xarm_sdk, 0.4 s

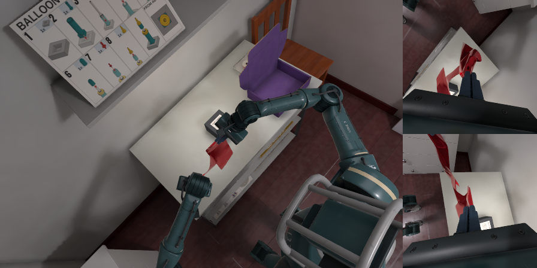R 522 -63 352, 36 45 -81, 91 0 41, 2. L 475 143 348, 37 7 -93, 79 50 35, 2. Base. Camera 163 152 1247, 43 -19 -88, -70 -68 -20
right.set_servo_cartesian([522.2, -62.7, 351.7, 153.4, -24.4, 101.6])
right.set_gripper_position(12)
left.set_servo_cartesian([474.8, 142.7, 347.9, 159.1, 7.3, 119.4])
left.set_gripper_position(12)
base.move(0.0, 0.0, 0.0)

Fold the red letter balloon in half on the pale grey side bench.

right.set_servo_cartesian([535.8, -45.2, 354.5, 153.4, -24.4, 101.6])
right.set_gripper_position(0)
left.set_servo_cartesian([454.8, 133.7, 349.5, 167.7, 14.7, 145.4])
left.set_gripper_position(0)
base.move(0.0, -0.1, 0.0)
